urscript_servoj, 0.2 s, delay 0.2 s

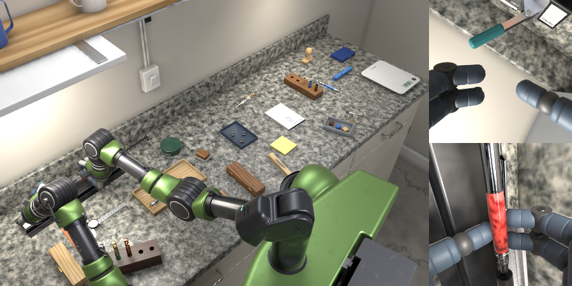R joints -4 62 44 6 -101 10, 877 -165 41, 70 2 -72, 71 -13 69, 7, tips 0 -13 129, 12 11 130, -12 10 130. L joints -16 49 85 -31 -97 -60, 821 64 176, 78 -29 -55, 3 90 -44, 26, tips 0 22 129, 12 -21 130, -12 -21 131. Torso joints 509. Base. Camera -104 412 1206, 42 -58 -70, -81 -58 -1
servoj([-0.0620, 1.0774, 0.7705, 0.0963, -1.7595, 0.1692]) # right
rq_move(242) # right
set_thumb([0.000, -0.013, 0.129]) # right
set_index([0.012, 0.011, 0.130]) # right
set_middle([-0.012, 0.010, 0.130]) # right
servoj([-0.2718, 0.8547, 1.4837, -0.5390, -1.6979, -1.0545]) # left
rq_move(201) # left
set_thumb([0.000, 0.022, 0.129]) # left
set_index([0.012, -0.021, 0.130]) # left
set_middle([-0.012, -0.021, 0.131]) # left
set_torso([0.509])
set_base([0.000, 0.000, 0.0000])

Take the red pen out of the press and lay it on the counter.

servoj([-0.0432, 1.0414, 0.8442, 0.2655, -1.7561, 0.1173]) # right
rq_move(255) # right
set_thumb([0.000, -0.002, 0.123]) # right
set_index([0.012, 0.001, 0.126]) # right
set_middle([-0.012, 0.002, 0.126]) # right
servoj([-0.2723, 0.8540, 1.4836, -0.5397, -1.6959, -1.0531]) # left
set_base([0.000, 0.000, -0.0002])
